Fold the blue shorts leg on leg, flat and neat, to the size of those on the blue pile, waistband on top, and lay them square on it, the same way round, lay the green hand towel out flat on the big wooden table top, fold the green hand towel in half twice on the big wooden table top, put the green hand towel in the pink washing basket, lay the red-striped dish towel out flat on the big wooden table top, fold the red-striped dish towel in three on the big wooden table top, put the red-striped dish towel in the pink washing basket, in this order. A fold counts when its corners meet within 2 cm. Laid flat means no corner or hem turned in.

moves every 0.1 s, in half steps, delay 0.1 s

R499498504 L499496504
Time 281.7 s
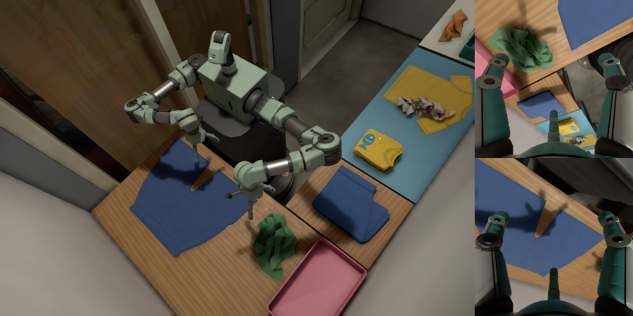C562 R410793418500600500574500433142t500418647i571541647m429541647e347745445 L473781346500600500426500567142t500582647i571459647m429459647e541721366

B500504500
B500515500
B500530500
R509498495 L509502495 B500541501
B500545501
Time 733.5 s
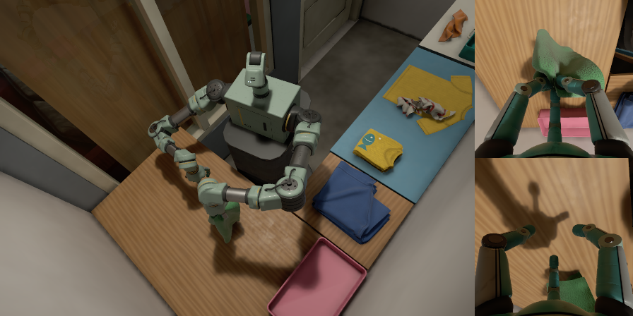C562 R400831389499600500598501478068t500458647i536521647m464521647e357787441 L436792335493600499531503595008t500513646i504494646m485494643e509725330

L560538470500492500500
L560536472500490500500
L559538473500488498500
L559540473500486498500
L557542475500484500500
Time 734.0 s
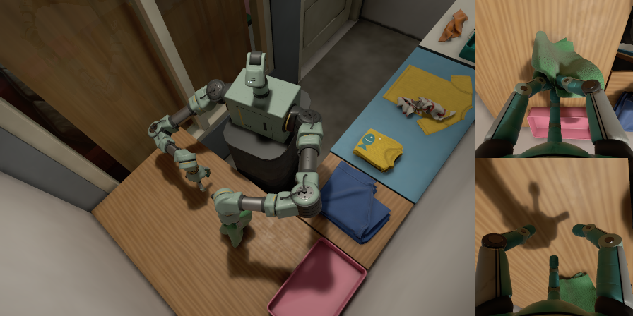C562 R401831389499600500598501478068t500458647i536521647m464521647e357787441 L450802328494600499523503597008t500513646i504494646m485494643e523732325

L555542475500482500500
L555544475498482500500
L555544475500482500500
L555546475498482500500
L555548477500480500500
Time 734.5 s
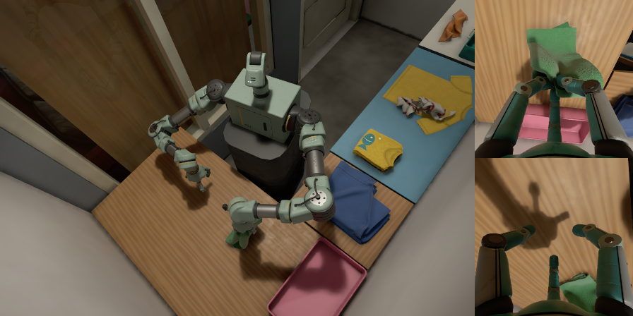C562 R401831389499600500598501478068t500458647i536521647m464521647e357787441 L461812322494600498510503599008t500513646i505494646m485494644e534738323

L553548476500480500500
L551546476500482500500
L551548476500482500500
L550550478500482500500
L548552478500482500500
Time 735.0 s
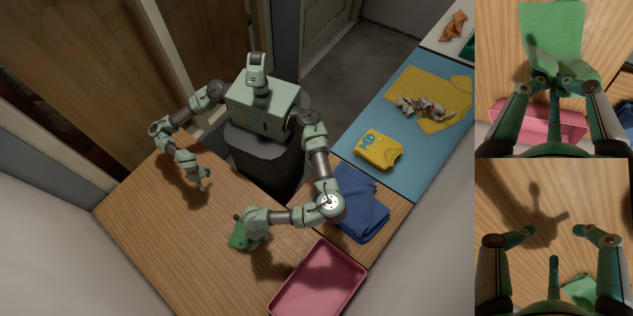C562 R401831389499600500598501478068t500458647i536521647m464521647e357787441 L472823317494600497496503600008t500513646i505494646m486493644e544745323

L548550478498482500500
L546552477498480500500
L546552479498480500500
L546554479500480500500
L544556481500482500500
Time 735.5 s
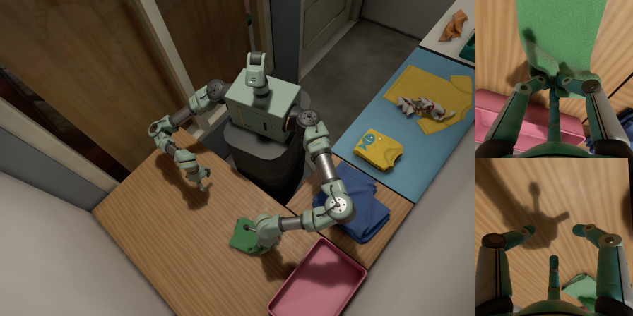C562 R401831389499600500598501478068t500458647i536521647m464521647e357787441 L482835311495600496482503598008t500513646i505495646m486493644e551753324

L539552482500482500500
L533546487500486500500
L526536490500488500500
L519526493498492500500
L511514498498494500500
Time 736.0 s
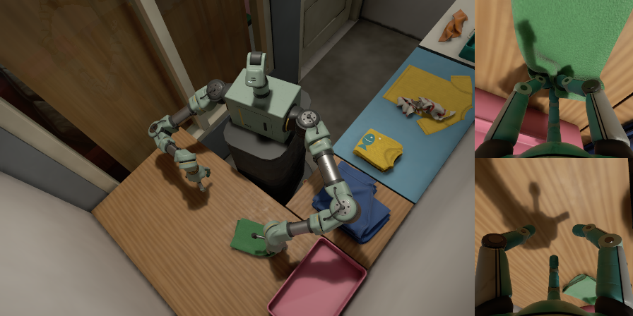C562 R401831389499600500598501478068t500458647i536521647m464521647e357787441 L489845308495600496472503596008t500513646i506495646m486492644e556759325

hold
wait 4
L500498502
L497498504
hold
hold
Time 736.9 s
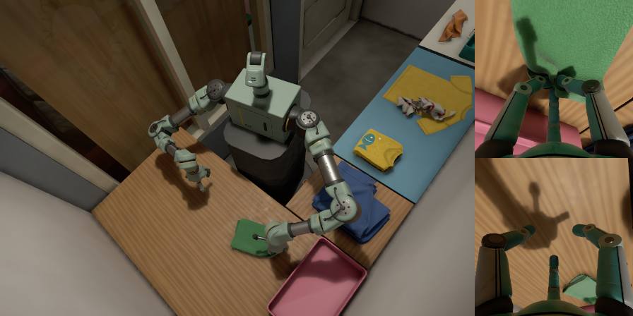C562 R401831389499600500598501478068t500458647i536521647m464521647e357787441 L489846308495600495471503596008t500513646i506495646m486492644e555759325

hold
L502496500t500474484m524514482
Lt500487491i482512484m514508490
L504494501t500512499i510496498m493496500
L504496501t500528501i530484501m477486503
L504494501t500530501i534482501m474484503
L504494501t500525501m478487503
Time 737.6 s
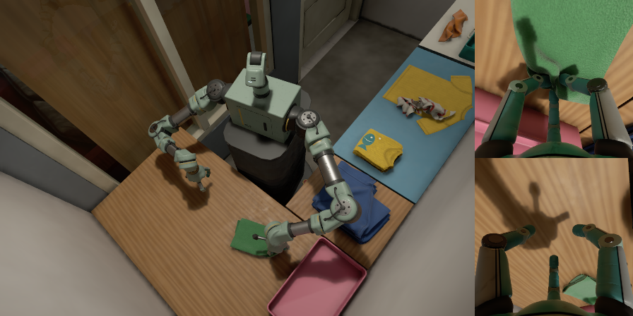C562 R401831389499600500598501478068t500458647i536521647m464521647e357787441 L490846308495600495471503595039t500530646i521488646m475486645e556759325

L504494501t500510500i513493500m490495501
L504496501t500502500i503498500m498499500
L504496501
L504494499
hold
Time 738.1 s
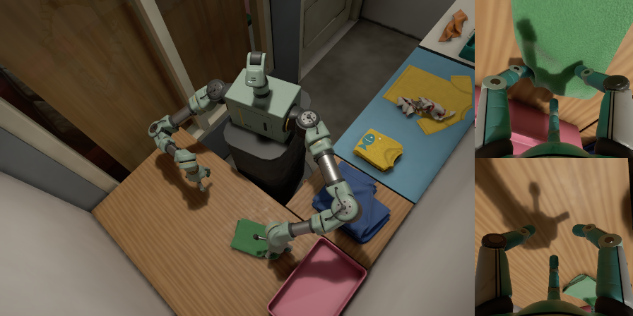C562 R401831389499600500598501478068t500458647i536521647m464521647e357787441 L491846307495600495470503595075t500546647i539477647m461477647e557758325

L504494501
hold
L504494501
hold
L504494501
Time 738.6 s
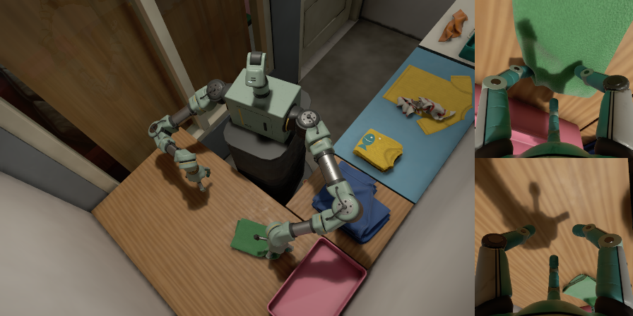C562 R401831389499600500598501478068t500458647i536521647m464521647e357787441 L491845307495600495470503595074t500545647i539477647m461477647e557758325

L502496500
hold
hold
hold
L502484502500498500500
L504470501500494500500
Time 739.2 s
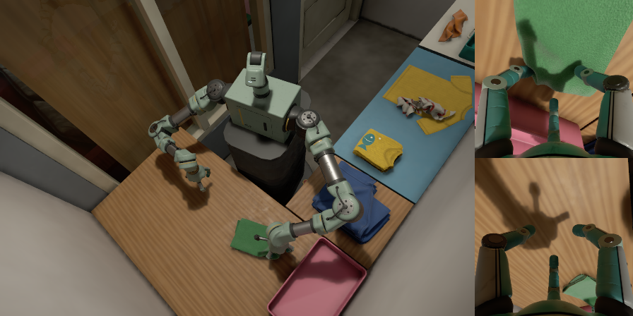C562 R401831389499600500598501478068t500458647i536521647m464521647e357787441 L492845307495600495470503595074t500545647i539477647m461477647e557758325

L506456499502486500500
L506452501502480500500
L506456499506472503500
L504466501508468503500
L504472499510464504500
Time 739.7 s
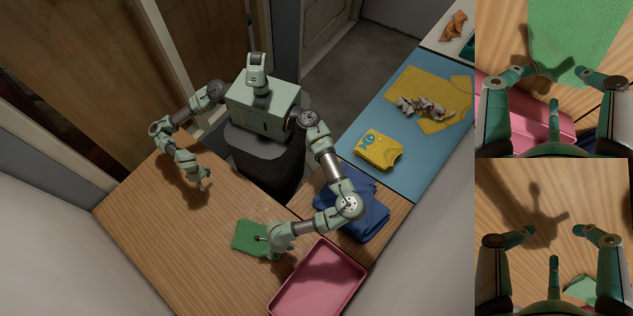C562 R401831389499600500598501478068t500458647i536521647m464521647e357787441 L493836306495600497458501591074t500545647i539477647m461477647e560754326

L504476501510464504500
L504478499510462504500
L504482501511462506500
L502484500511462506500
L502486500509462506500
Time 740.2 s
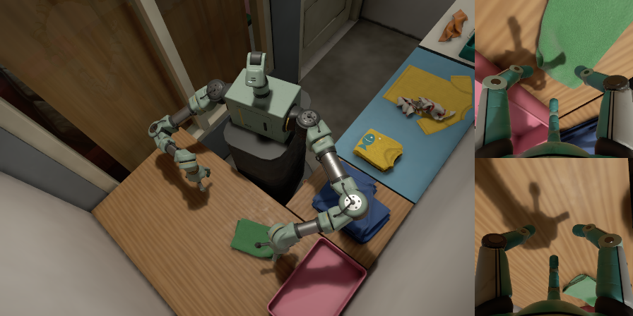C562 R401831389499600500598501478068t500458647i536521647m464521647e357787441 L493832306492600502434493575074t500545647i539477647m461477647e563754327

L502488500510464504500
L502490502510464504500
R500498502 L502494502510466504500
L502494502507470505500
L502496502506476503500
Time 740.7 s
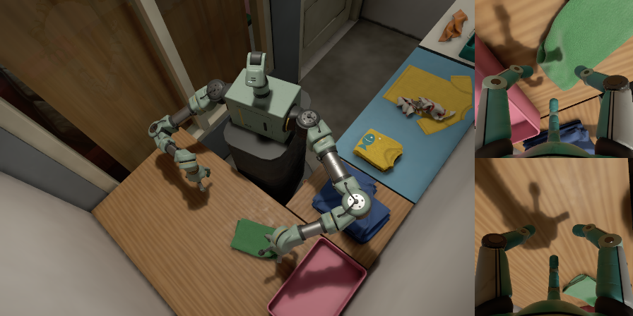C562 R401831389499600500598501478068t500458647i536521647m464521647e357787441 L493830306487599507417485554074t500545647i539477647m461477647e565755328

L502496502506482503500
hold
hold
hold
L495496503500494500500t500504500i504498500m496498500
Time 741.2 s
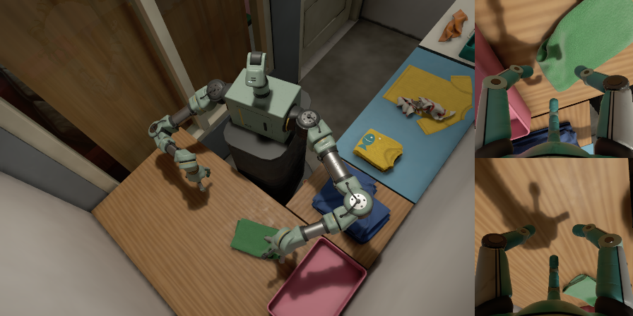C562 R401831389499600500598501478068t500458647i536521647m464521647e357787441 L494830306485598508412482545074t500545647i539477647m461477647e566756328

L491494505500488498500t500508500i507496500m493496500
L485490508500480498500
L478488509501474496500
L472488509503468496500
L468488511503464494500
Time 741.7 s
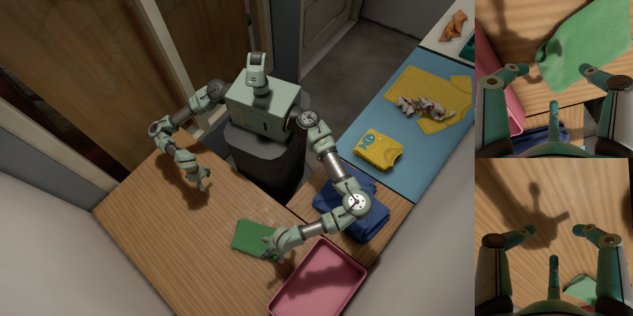C562 R401831389499600500598501478068t500458647i536521647m464521647e357787441 L491829306485599507408483535089t500553647i545474647m455474647e564756327

L467488513503460494500
L465490512503458494500
L465490512503458494500
L465492512503458494500
L465492512503460494500
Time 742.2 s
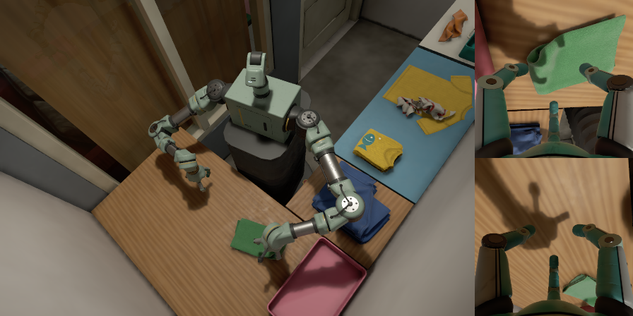C562 R401831389499600500598501478068t500458647i536521647m464521647e357787441 L483827309487599506401487503090t500553647i546473647m454474647e557756325

L465494512503460496500
L465494512503460496500
L466496510503458494500
L464496510503458494500
L463496512503458494500
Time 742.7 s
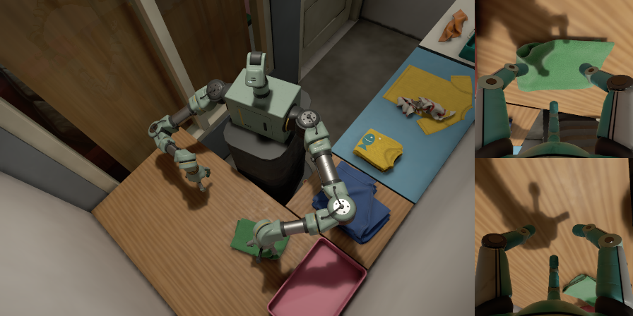C562 R401831389499600500598501478068t500458647i536521647m464521647e357787441 L476827311489599504404491472090t500553647i546473647m454474647e549757323

L463496512503458496500
L463496512503458496500
L463496512503460494500
L463498512503460494500
L464500510503460496500
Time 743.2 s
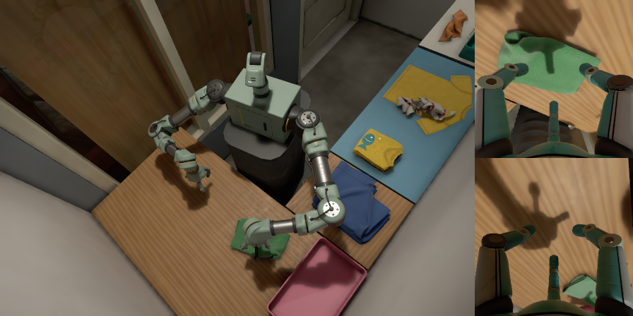C562 R401831389499600500598501478068t500458647i536521647m464521647e357787441 L467826313492600504418496443090t500553647i546473647m454474647e540758322

L464502510505458497500
L464502510505458497500
L462504512505458497500
L462506512503458496500
L462510512502458498500
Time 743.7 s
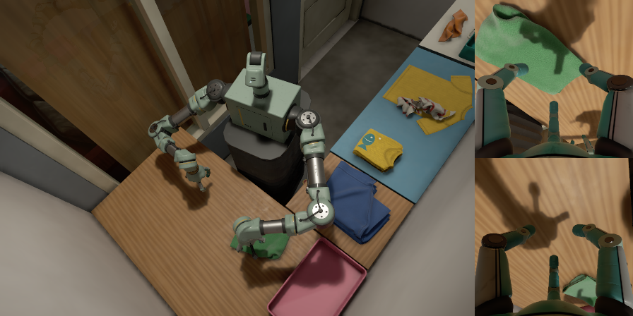C562 R401831389499600500598501478068t500458647i536521647m464521647e357787441 L459827315494600505439500420090t500553647i546473647m454474647e531760322

L462510510502460498500
L462512510504460499500
L462514510505460497500
L462516510505458497500
L462518510503458496500
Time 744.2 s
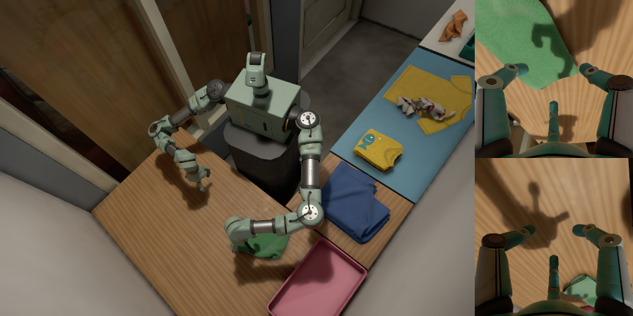C562 R401831389499600500598501478068t500458647i536521647m464521647e357787441 L450831317494600506467504406090t500553647i546473647m454474647e523764323

L460518509502458498500
L460520511504458499500
L462520510504460499500
L464520510504462499500
L468518509502466498500
